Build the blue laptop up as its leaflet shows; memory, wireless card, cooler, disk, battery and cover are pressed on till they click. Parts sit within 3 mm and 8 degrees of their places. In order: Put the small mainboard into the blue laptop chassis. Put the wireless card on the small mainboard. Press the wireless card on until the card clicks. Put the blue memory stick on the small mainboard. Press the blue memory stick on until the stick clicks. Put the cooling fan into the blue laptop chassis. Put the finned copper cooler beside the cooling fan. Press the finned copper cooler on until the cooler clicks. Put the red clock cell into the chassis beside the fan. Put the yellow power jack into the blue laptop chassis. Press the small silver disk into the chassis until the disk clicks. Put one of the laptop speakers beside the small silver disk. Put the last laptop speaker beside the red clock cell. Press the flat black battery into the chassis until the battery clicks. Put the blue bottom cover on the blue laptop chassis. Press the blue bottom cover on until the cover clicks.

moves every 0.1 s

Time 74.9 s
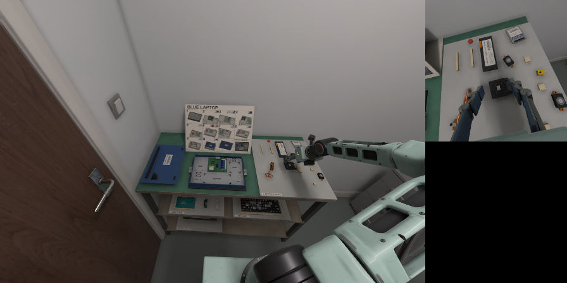C543 R613668395500587550600500499066e612555289 E502543

hold
hold
hold
R501510504501499499500
R501518507
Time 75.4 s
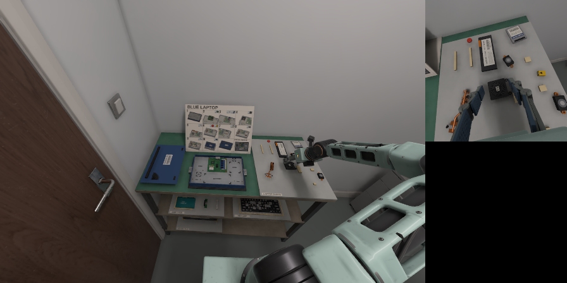C543 R614671396501586550600500500066e612557290 E502543

R500518507
R500511504
R500505501
hold
hold
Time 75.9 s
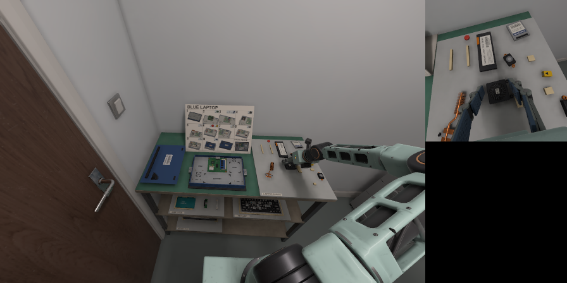C543 R613675398501586551600499500067e612560294 E502543

R500499500501500500479
hold
R500500500500500500500
hold
hold
